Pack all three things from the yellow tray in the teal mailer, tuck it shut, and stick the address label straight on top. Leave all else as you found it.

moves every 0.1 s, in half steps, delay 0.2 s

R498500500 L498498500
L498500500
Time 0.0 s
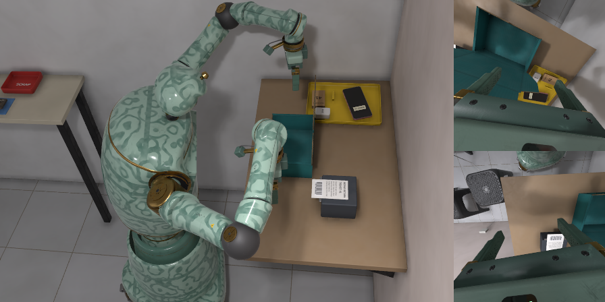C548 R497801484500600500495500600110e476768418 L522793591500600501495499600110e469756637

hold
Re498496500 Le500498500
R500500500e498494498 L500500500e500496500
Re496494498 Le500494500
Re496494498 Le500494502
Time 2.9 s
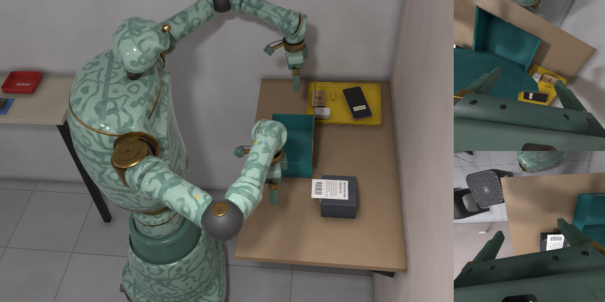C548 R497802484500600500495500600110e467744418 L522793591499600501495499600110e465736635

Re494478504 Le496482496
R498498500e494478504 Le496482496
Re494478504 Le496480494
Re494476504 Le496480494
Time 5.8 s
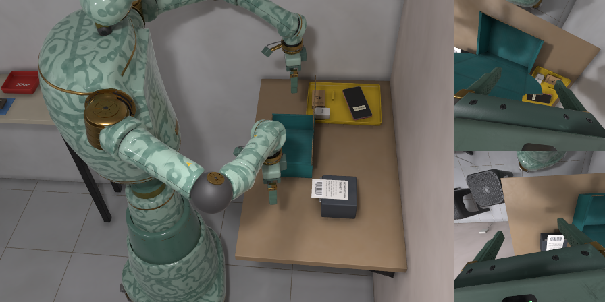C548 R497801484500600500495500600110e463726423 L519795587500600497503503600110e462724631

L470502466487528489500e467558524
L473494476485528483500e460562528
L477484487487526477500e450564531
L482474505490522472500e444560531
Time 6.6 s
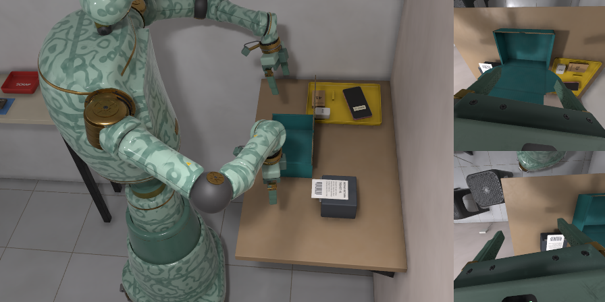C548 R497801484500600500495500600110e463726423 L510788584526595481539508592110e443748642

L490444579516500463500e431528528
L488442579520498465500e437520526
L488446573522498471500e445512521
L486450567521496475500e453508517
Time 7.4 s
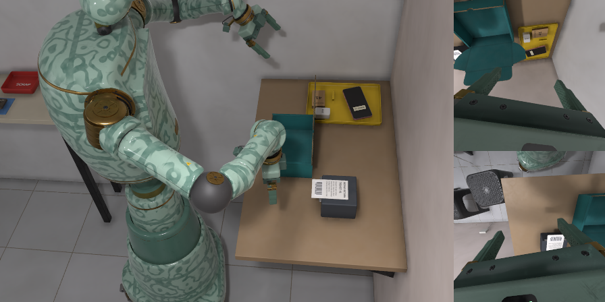C548 R497801484500600500495500600110e463726423 L506768612563578501535470589110e420755652

hold
L500500500
hold
hold
R498500502502500500500
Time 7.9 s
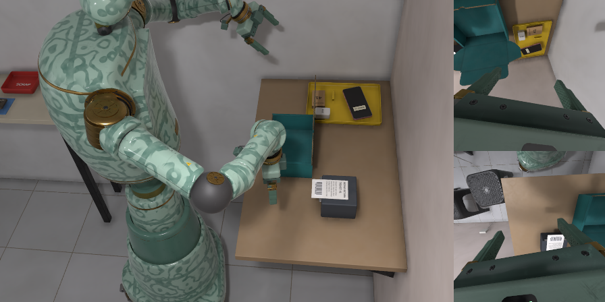C548 R497801484500600500495500600110e463726423 L505767613564577503534468588110e419755652

R495498510506502502500
R489498523510506503500
R484496537516512507500e502502504
R481492551523516511500e502500502
R476486563531520512500e500504502
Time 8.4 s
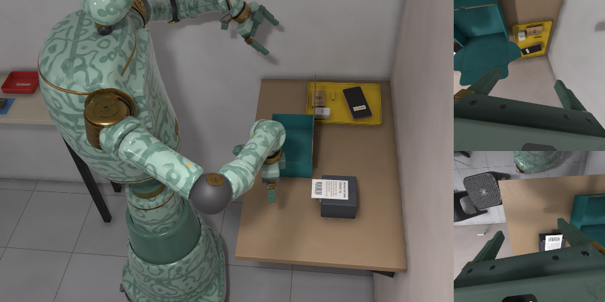C548 R495801487498600506498494600110e463727423 L505767613564577503534468588110e419755652

R470480576537526516500e496508498
R469472586541532522500e496510498
R467460596546538527500e498512500
R468446602550544533500e496516500
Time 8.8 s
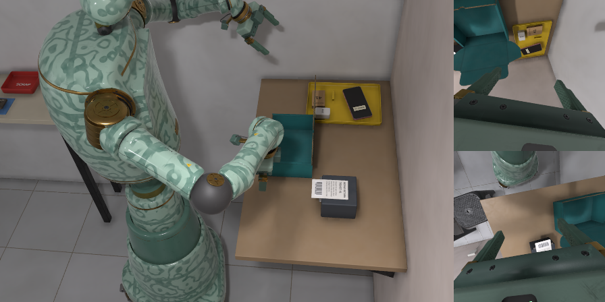C548 R490798502491595529516473595110e463728423 L505767613564577503534468588110e419755652

R472430606552550541500e496514498
R480414605555554549500e496514500
R490400601557558557500e496514500
R503388590558562565500e494518500
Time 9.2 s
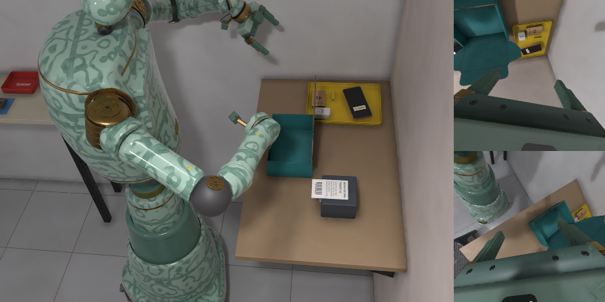C548 R484786523484576563554453570110e463730424 L505767613564577503534468589110e419755652

R518384575556564573500e492520498
R535380560557566581500e492520498
R553386543557566589500e492522498
R567396522555564595500e492524500
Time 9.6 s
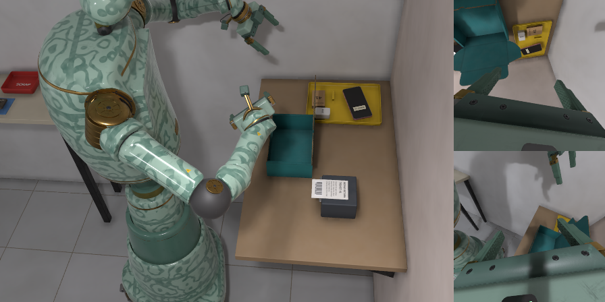C548 R486763540492537592594472519110e462733424 L505767613564577503534468588110e419755652

R578414504554562599500e490524499
R583436485552562601500e490524499
R585462471550560603500e490524501
R582492459548558605500e490524501
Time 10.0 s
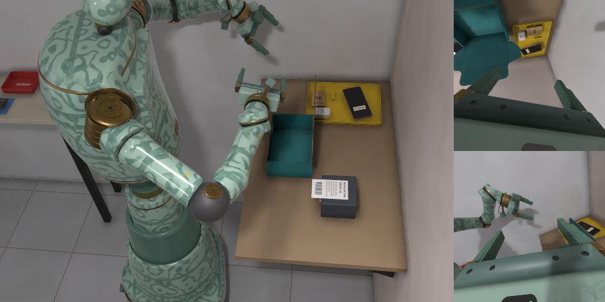C548 R501743544523504597588541477110e460736423 L505767613564577503534468588110e419755652

R574512454546556602500e490522501
R557534451540554600500e492520500
R541552448536552598500e492518500
R523564449531550592500
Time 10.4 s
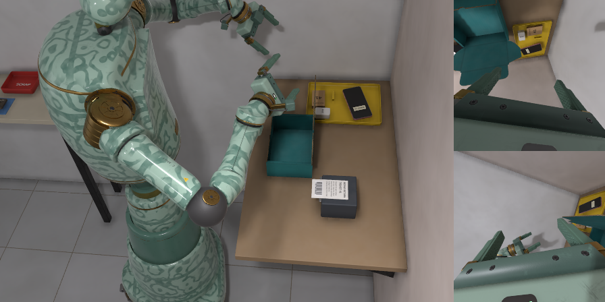C548 R517742536558506581523594477110e459740423 L505767613564577503534468588110e419755652

R505570452527546587500
R492572456520542579500
R480568461514538571500
R470564466512536565500e494512502
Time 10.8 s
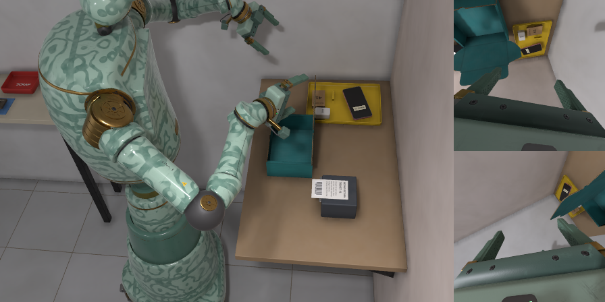C548 R521756526570533563456590502110e457744423 L505767613564577503534468588110e419755652

R464558468507532558500e494512502
R460548472505526550500e496510502
R461540476502522544500e496508500
R465532482500518536500e498506502
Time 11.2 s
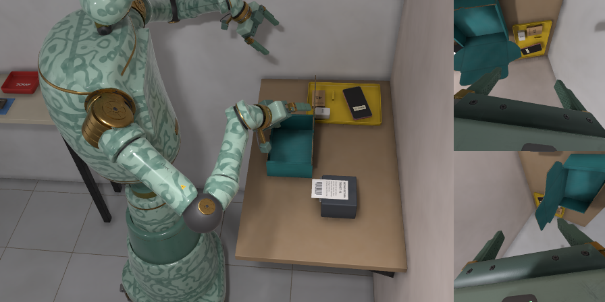C548 R514769518563560550424560523110e455746423 L505767613564577503534468588110e419755652

R471524486500514528500e500502504
R477518489499510520500e500502500
R483510491499506514500e500502500
R492506494
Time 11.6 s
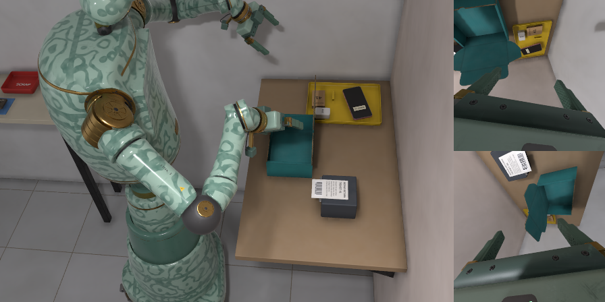C548 R508775515552573544415540534110e455747423 L505767613564577503534468588110e419755652

R496502498500502502500
hold
hold
hold
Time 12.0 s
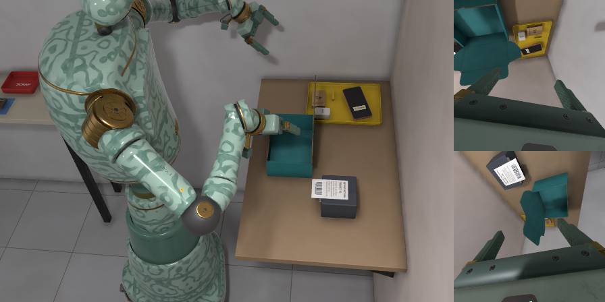C548 R506776514550576542414536536110e455747423 L505767613564577503534468589110e419755652

B501501498
B503503492
B508506482
B513510471
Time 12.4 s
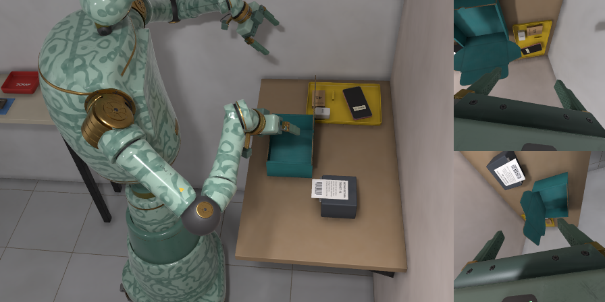C548 R506776513550576542414536537110e454747423 L506767612564577503535468588110e421755652

R504500502 B518513460
B522516451
B526519443
B528521438
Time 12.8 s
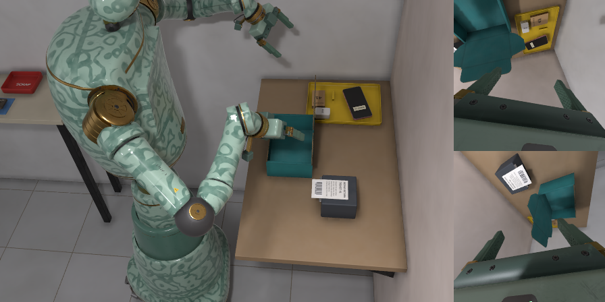C548 R511776506554576536419536546110e449747422 L522767604564577496544468584110e441755654

B530522434
B531522432
B531522432
B530521434
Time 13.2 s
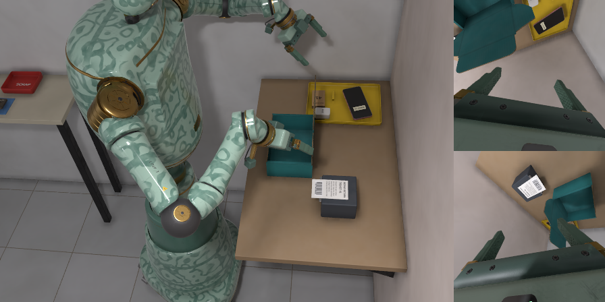C548 R517776494560576525429536560110e440747422 L546767588562577484559468574110e476755651

B529520438
B526519442
B522517450
B518514459
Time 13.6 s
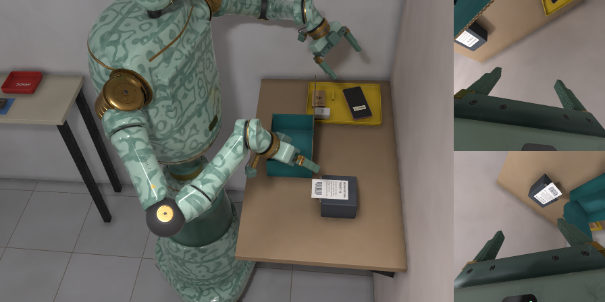C548 R520776480564576514441536572110e432747424 L566767567558577473572468562110e508755642

B514510470
B509506480
B504503491
hold
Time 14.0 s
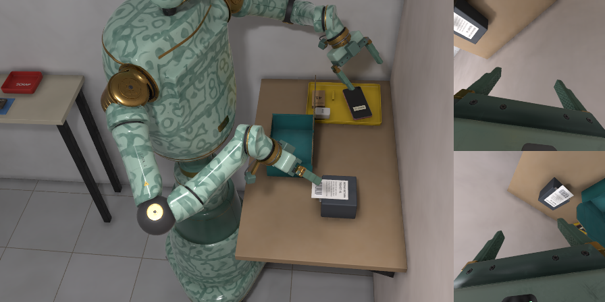C548 R521776472565576508448536578110e427747425 L575767554555577467577468555110e525755635

hold
hold
hold
hold
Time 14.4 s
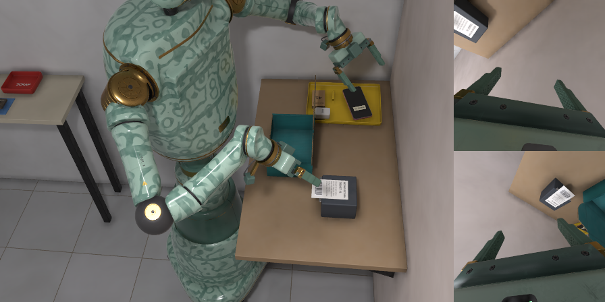C548 R520776472565576507449536578110e427747425 L575767554555577467578468554110e525755635

hold
hold
L501510510502502502500
L503524520504502506491
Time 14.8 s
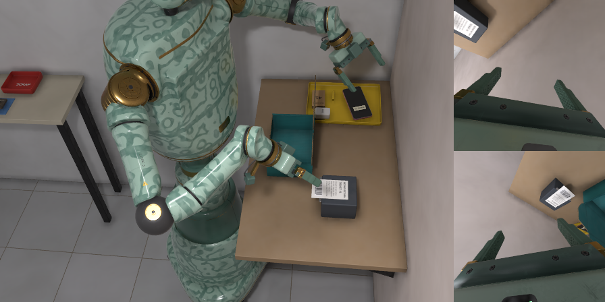C548 R520776472565576507449536578110e427747425 L575767554555577467578468554110e525755635

L504546538509504510500
L507564554515506513489
L508580568517508517500
L508586574517510519495
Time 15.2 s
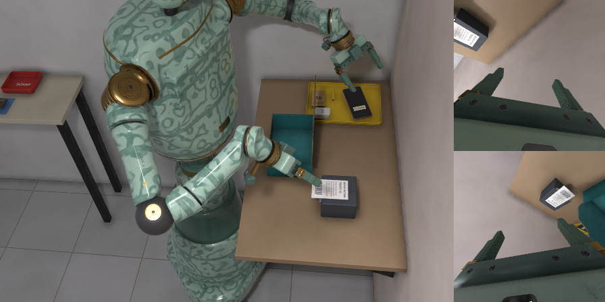C548 R520776472565576507449536578110e427747425 L576776561549582471581470550092e522753641

L510588576519510519500e476494529
L510588576519510517500
L508590576519508519500
L508590578521508519500
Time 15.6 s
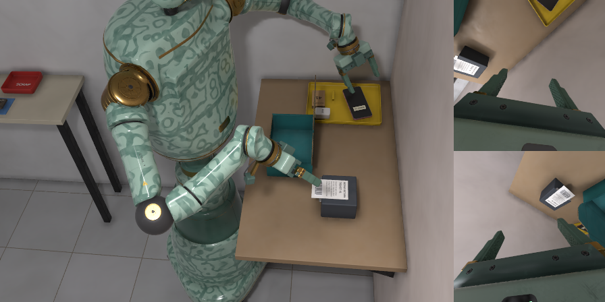C548 R520776472565576507449536578110e427747425 L578794577535591479588476540087e517752647

L508588578521510519500
L508588576519510519500
L510588578519508519500
L510586578519508519500
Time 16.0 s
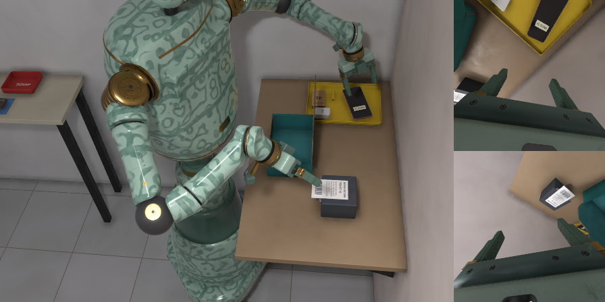C548 R520776472565576507449536578110e427747425 L580814593520597490594484531087e516752647

L508586576519510519500e504532468
L508584574519510517500
L508582570519508517500
L510572564517508515500
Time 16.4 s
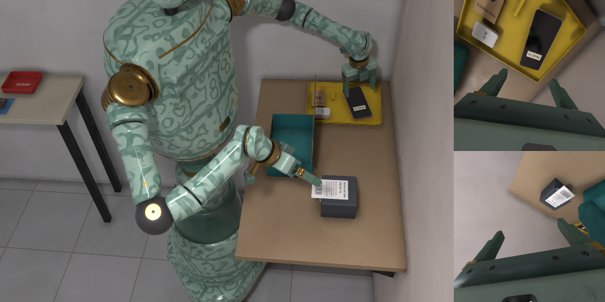C548 R520776472565576507449536578110e427747425 L582832610506600503597494523087e517758641

L507552546513506509500
L504532530510504505500
L503512514
hold
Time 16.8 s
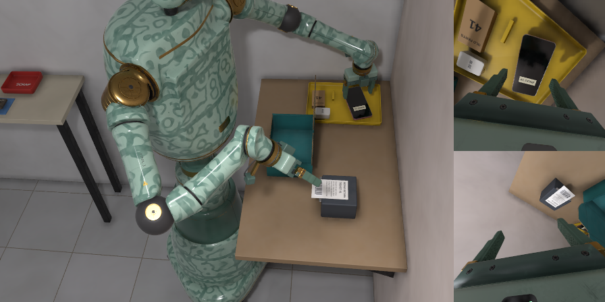C548 R521776472565576507449536578110e427747425 L583844620497599512598500518087e521762633

hold
hold
hold
Le496508496
Le487520489
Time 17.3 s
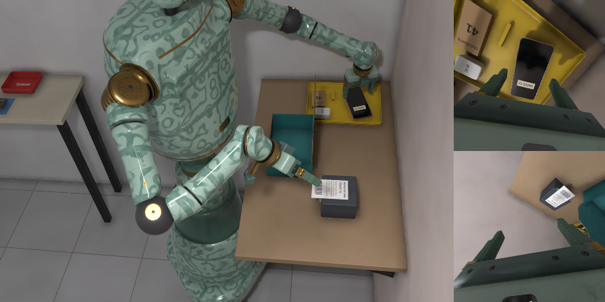C548 R520776472565576507449536578110e427747425 L584844620498599513598500518087e521762632

Le483530481
Le483532475
Le482530471
L498502500e484528467
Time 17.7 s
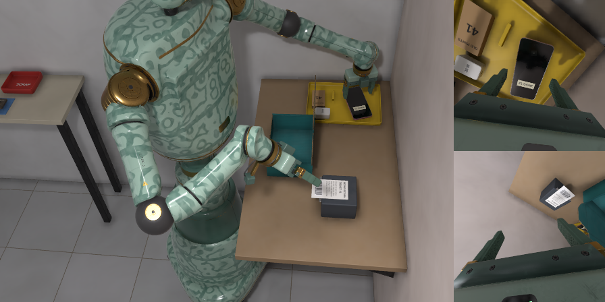C548 R520776472565576507449536578110e427747425 L584844620498599513598500518087e518767629

Le486528465
L498500502e490522472
Le495510486
hold
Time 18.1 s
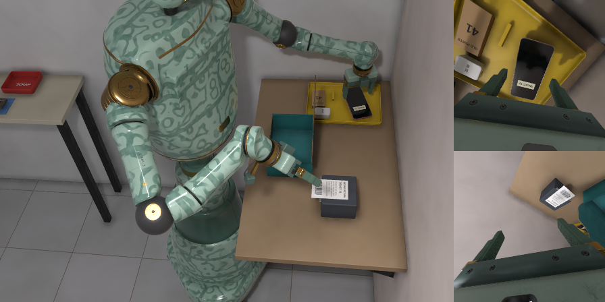C548 R520776472565576507449536578110e427747425 L584844620497599512598500518087e515773622

hold
L500502498
L500512496500502500500
L500524494500504500500
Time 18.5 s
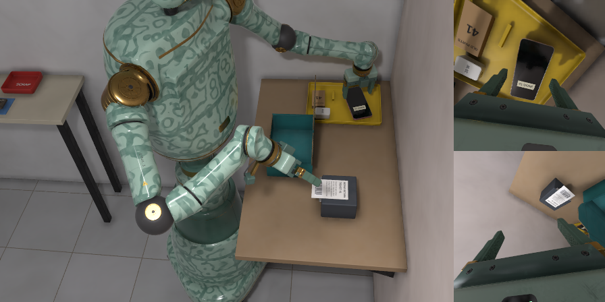C548 R520776472565576507449536578110e427747425 L584844621498599513598500518087e515773622

L502536494500506500500
L502544498
L500540500
L498530502
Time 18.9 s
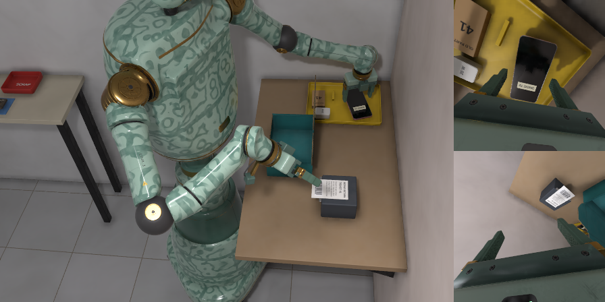C548 R520776472565576507449536578110e427747425 L584850619498599513599501515087e517772619

L498516502
hold
L500500500
L500500500500500500492
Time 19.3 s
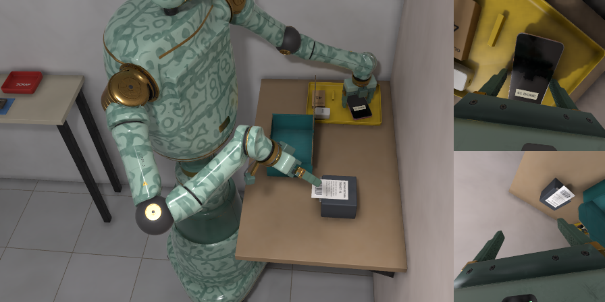C548 R520776472565576507449536578110e427747425 L584856620498599513599500514087e519772617

hold
L500498500
L500498500500500500492
hold
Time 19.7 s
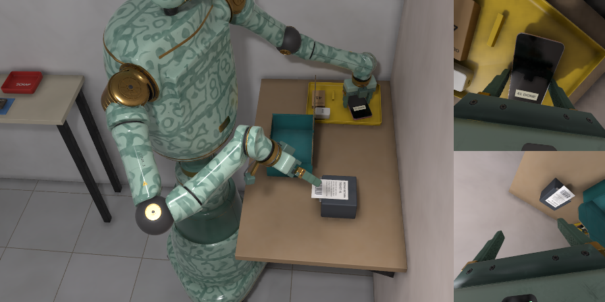C548 R521776472565576507449536578110e427747425 L584856620498599513599500514079e519772617

L500498500500500500492
hold
hold
hold
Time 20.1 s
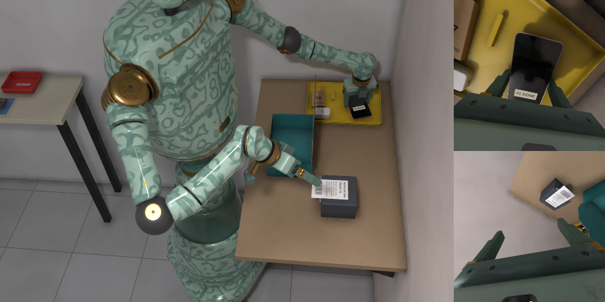C548 R521776472565576507449536578110e427747425 L584856620498599513599500514074e519772617

hold
hold
hold
L498498500
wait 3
L500484500
L500466500
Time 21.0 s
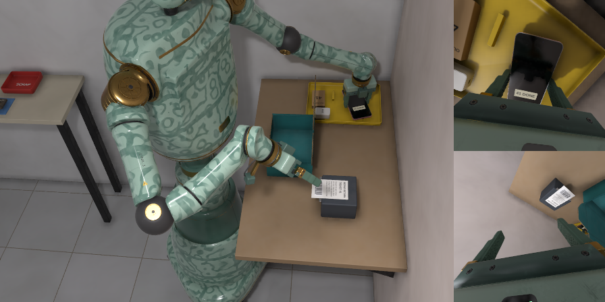C548 R521776472565576507449536578110e427747425 L584856620498599513599500514074e519772617

L498442502
L496420504
L481408513500502500500
L461414522498504500500
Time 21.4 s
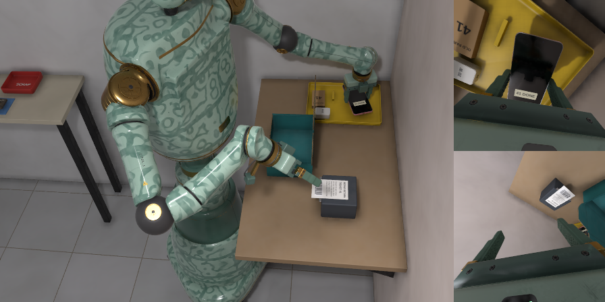C548 R521776472565576507449536578110e427747425 L583845620498599513599500514074e515773622

L432448538498506500500
L411480551496506500500e413510563
L399500558496506502500e401508562
L397504556496506502500e401500556
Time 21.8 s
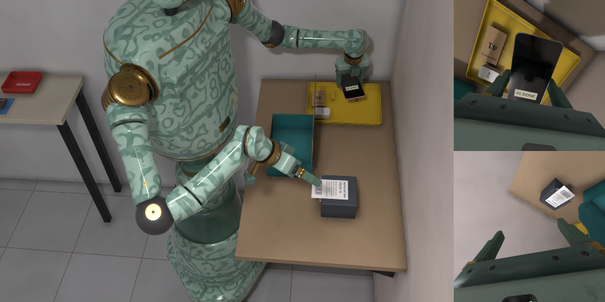C548 R521776472565576508449536578110e427747425 L571833627499599511599499511074e500775635

L394504546498508502500e397494548
L390502532498508500500e392490538
L386500508496508500500e391492526
L387498484496508502500e397492512
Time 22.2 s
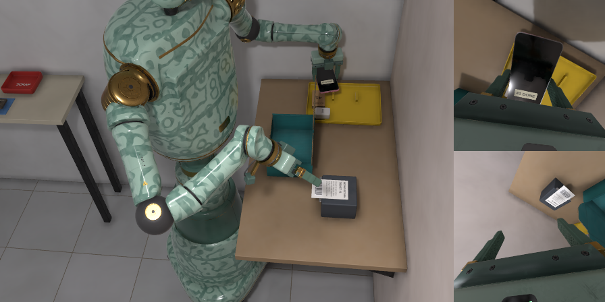C548 R521776472565576507449536578110e427747425 L549834636500600509600500505074e478774645

L395500458496506502500
L408500437496506502500
L427500416496508502500e445508477
L450500401496508500500e470520466
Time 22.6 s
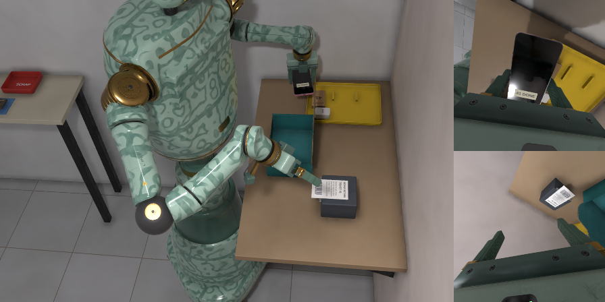C548 R520776472565576507449536578110e427747425 L528834629500600506600500500074e459773645

L470502388496508500500e494528458
L481500383496508500500e509534451
L487500385496508500500e515536445
L487500385496506500500e517536439
